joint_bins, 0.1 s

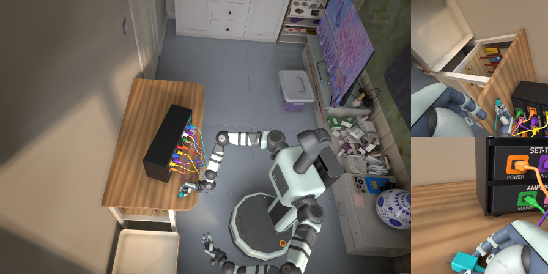R joints 77 31 62 87 23 64 25, 617 -187 11, 68 33 -66, 44 -90 0, 9, tips 14 23 105, 13 52 105, 6 37 62, -9 34 55. L joints 100 49 40 87 -22 -34 54, 557 136 187, -1 -98 18, -50 16 85, 15, tips 12 -20 105, 13 -59 106, 6 -37 62, -8 -34 55. Torso joints 713. Base. Camera 734 459 1658, -19 -52 -83, -96 26 5

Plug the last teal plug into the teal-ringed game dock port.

128 128 128 128 128 128 128 0 128 129 127 128 127 127 128 128 128 128 128 128 128 128 128 128 128 128 128 49 128 128 128 128 128 128 128 128 128 128 128 128 128 128 128 128
